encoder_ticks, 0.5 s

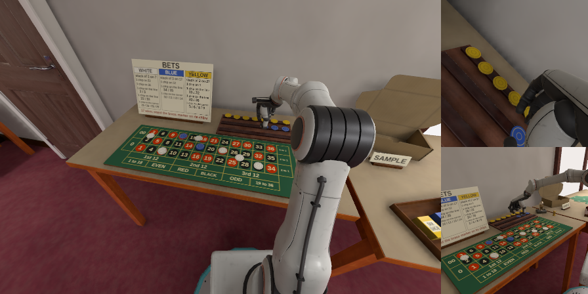R joints 11 23 84 3 43 -33, 764 -81 47, 0 1 -100, 100 4 0, 29, tips 23 31 155, 23 101 157, 9 62 106, -14 57 94, -30 56 85. Torso joints 335. Base. Camera 24 155 565, 73 -1 -69, -2 -100 0
2172,2314,3002,2078,2537,1678,29,23,31,155,23,101,157,9,62,106,-14,57,94,-30,56,85,335,0,0,2048

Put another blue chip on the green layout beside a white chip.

2199,2336,3000,2112,2517,1633,28,23,31,155,23,101,157,9,62,106,-14,57,94,-30,56,85,335,0,0,2048
